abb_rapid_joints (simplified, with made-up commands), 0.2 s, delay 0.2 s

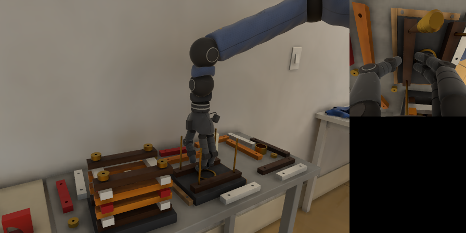R joints 106 42 -121 113 -67 5 -5, 693 -238 57, -2 2 -100, -96 29 2, 31, tips 0 -27 176, 15 26 178, -15 26 178. Torso joints 630. Base. Camera 261 379 456, 63 -72 -31, -75 -66 2
MoveAbsJ [106.4,41.6,-121.0,112.8,-66.7,4.7,-4.6], v10, fine, tool0;
g_MoveTo 30.7;
Set_thumb [0.0,-26.8,175.7];
Set_index [15.2,26.5,177.7];
Set_middle [-15.2,26.3,177.9];
Set_torso [629.9];
Set_base [0.0,0.0,0.0];

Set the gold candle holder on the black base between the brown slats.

MoveAbsJ [111.8,43.7,-120.0,114.9,-69.9,9.0,-4.9], v300, fine, tool0;
g_MoveTo 57.4;
Set_thumb [0.0,-40.2,176.7];
Set_index [15.2,39.6,177.7];
Set_middle [-15.2,39.4,177.9];
Set_torso [630.9];
Set_base [-0.1,0.1,0.0];
